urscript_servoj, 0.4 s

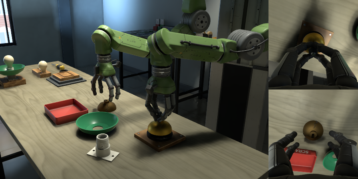R joints 26 -16 54 70 127 139 11, 432 -367 70, 0 0 -100, 0 100 0, 89, tips 19 -53 147, 18 52 147, -18 53 147, -18 -52 147. L joints -30 -7 69 38 136 126 -94, 471 -29 87, -1 1 -100, 18 -98 -1, 0, tips 19 5 145, 18 -6 146, -18 -4 146, -18 7 146. Torso joints 766. Base. Camera 1129 482 480, -68 -65 -33, -69 72 0
servoj([0.4512, -0.2732, 0.9415, 1.2219, 2.2197, 2.4186, 0.1965]) # right
rq_move(75) # right
set_thumb([0.019, -0.053, 0.147]) # right
set_index([0.018, 0.052, 0.147]) # right
set_middle([-0.018, 0.053, 0.147]) # right
set_ring([-0.018, -0.052, 0.147]) # right
servoj([-0.5274, -0.1207, 1.2085, 0.6662, 2.3665, 2.1948, -1.6366]) # left
rq_move(255) # left
set_thumb([0.019, 0.005, 0.145]) # left
set_index([0.018, -0.006, 0.146]) # left
set_middle([-0.018, -0.004, 0.146]) # left
set_ring([-0.018, 0.007, 0.146]) # left
set_torso([0.766])
set_base([0.000, 0.000, 0.0000])

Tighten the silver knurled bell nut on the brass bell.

set_index([0.018, 0.053, 0.147]) # right
servoj([-0.5277, -0.1491, 1.3106, 0.5520, 2.4091, 2.1217, -2.4450]) # left
set_thumb([0.019, -0.005, 0.139]) # left
set_index([0.018, 0.012, 0.136]) # left
set_middle([-0.018, 0.014, 0.136]) # left
set_ring([-0.018, -0.012, 0.136]) # left
